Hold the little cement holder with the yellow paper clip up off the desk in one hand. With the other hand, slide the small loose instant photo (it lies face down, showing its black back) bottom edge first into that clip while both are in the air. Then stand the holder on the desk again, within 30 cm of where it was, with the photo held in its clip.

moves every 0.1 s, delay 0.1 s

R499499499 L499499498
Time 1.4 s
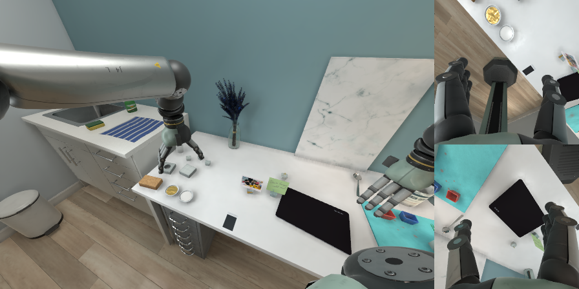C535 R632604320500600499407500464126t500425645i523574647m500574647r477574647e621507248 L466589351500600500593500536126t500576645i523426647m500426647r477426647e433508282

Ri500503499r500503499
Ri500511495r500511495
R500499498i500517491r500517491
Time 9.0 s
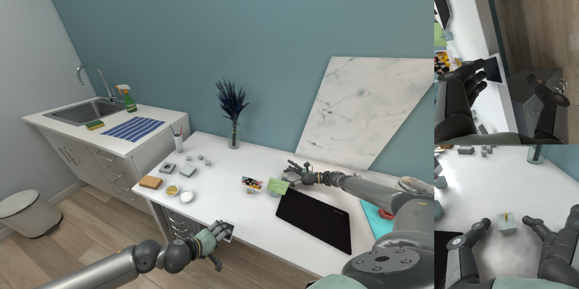C535 R598661395422541547548491587054t500463645i523603629m500535646r477600632e622584296 L501667318559563551452578458070t500545645i523457647m500457647r477457647e387614251

Rt500505500m500495500r500503497 L501497498513500485500t500495500i500505500m500505500r500505500
R499499499t500505500m500495500 L502498499513500485500t500495500i500505500m500505500r500505500
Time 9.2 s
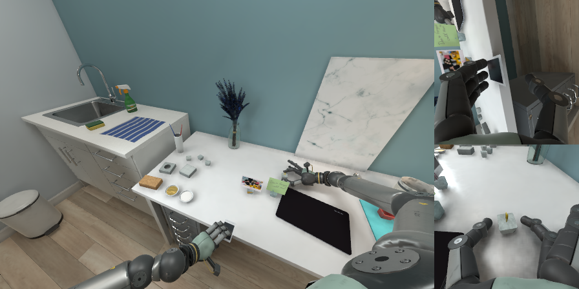C535 R598661395422541547548491587049t500466645i523603629m500532646r477599632e622584297 L502666318565551556461586466065t500542645i523459647m500459647r477459647e386617245

Rt500505500m500495500 L502499499513500485500t500495500i500505500m500505500r500505500
Rt500505500m500495500 L502498498514499485500t500495500i500505500m500505500r500505500e505514481
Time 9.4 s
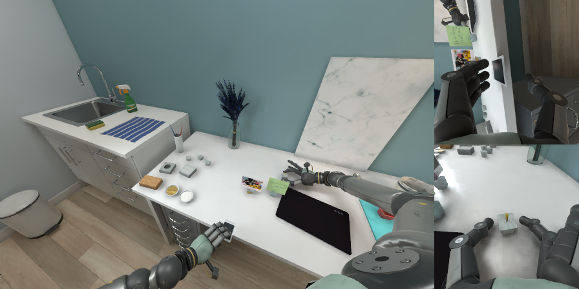C535 R598661395422541547548491587042t500469645i523603629m500528646r477599632e622584297 L502665318571535561474594477058t500539645i523463647m500463647r477463647e386620239

Rt500505500m500495500 L501498498514499485500t500495500i500505500m500505500r500505500
Rt500505500m500495500 L502498498513500486500t500495500i500505500m500505500r500505500
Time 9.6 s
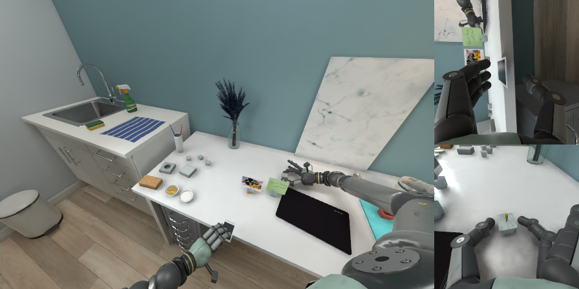C535 R598661395422541547548491587037t500471645i523603629m500526646r477599632e622584297 L503665318574521564484598486053t500537645i523466647m500466647r477466647e387622236

Rt500505500m500495500 L502499498513500486500t500495500i500505500m500505500r500505500
Rt500505500m500495500 L502499499511500488500t500495500i500505500m500505500r500505500
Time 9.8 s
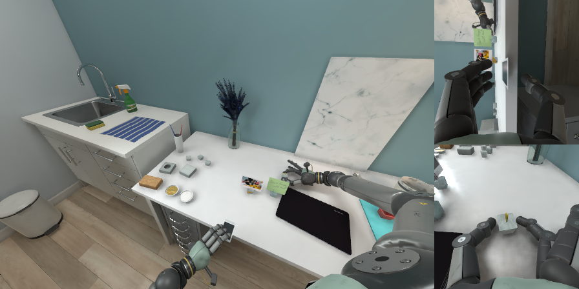C535 R598661395422541547548491587031t500474645i523603629m500523646r477599632e622584297 L503664318575508565494600495048t500534645i523468647m500468647r477468647e390626233

Rt500505500m500495500 L502499499507500491500t500495500i500506500m500506500r500506500
Rt500505500m500495500 L501499499504500495500t500495500i500506500m500506500r500506500
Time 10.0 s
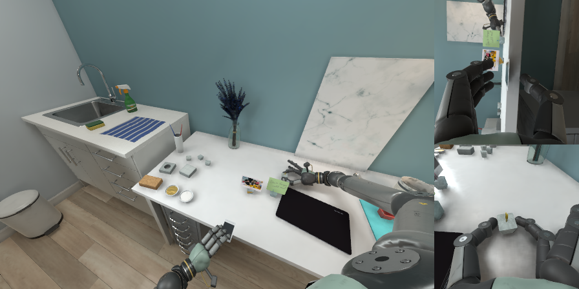C535 R598661395422541547548491587027t500476645i523603629m500521647r477599632e622584297 L504664318576501565499600500042t500532645i523472647m500471647r477471647e392628232

Rt500501500m500499500 Lt500495500i500506500m500506500r500506500
Rt500506498i500497502m500490496r500502498 Lt500495500i500506500m500506500r500506500
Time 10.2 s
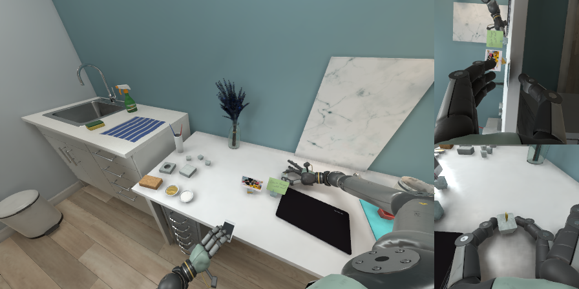C535 R598661395422541547548491587027t500476645i523603629m500521647r477599632e622584297 L504664318576500565500600500036t500529645i523475647m500475647r477475647e393628232

Rt500512495i500494505m500481492r500499501 Lt500495500i500506500m500506500r500506500
Rt500516494i500494505m500476490r500496503 Lt500495500i500506500m500506500r500506500
